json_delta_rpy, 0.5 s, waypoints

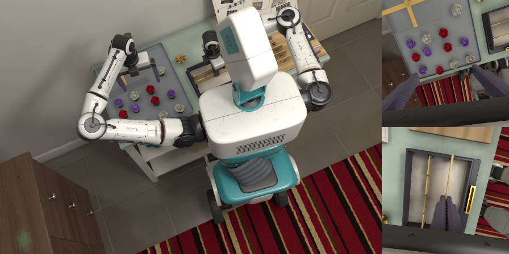R 414 29 77, 1 -5 -100, -99 -16 0, 2. L 344 356 270, 0 0 -100, 0 -100 0, 128. Base. Camera -426 208 1461, 40 0 -92, -24 -96 -11

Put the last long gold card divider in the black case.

{"right": {"position": {"x": -1.0, "y": 4.4, "z": -12.0}, "rotation": {"roll": 1.4, "pitch": 0.0, "yaw": 0.0}, "grip": 0.00}, "left": {"position": {"x": -0.1, "y": 0.1, "z": 0.0}}}
